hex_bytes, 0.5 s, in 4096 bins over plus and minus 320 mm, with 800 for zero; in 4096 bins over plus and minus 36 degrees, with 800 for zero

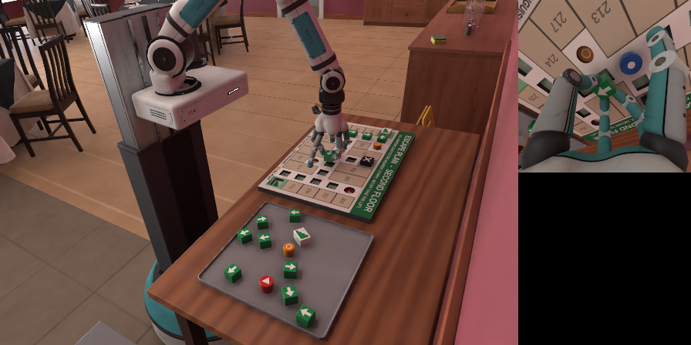R 180 626 1030, 0 100 0, 85 0 -53, 29, tips 0 -23 146, 89 -29 145, 13 18 146, -13 18 146, -89 -29 145. Base. Camera 689, -5 55 83, 100 9 0

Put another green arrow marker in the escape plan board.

8007FE851800800800E85800800800800800800800800800800800800800800800800800800
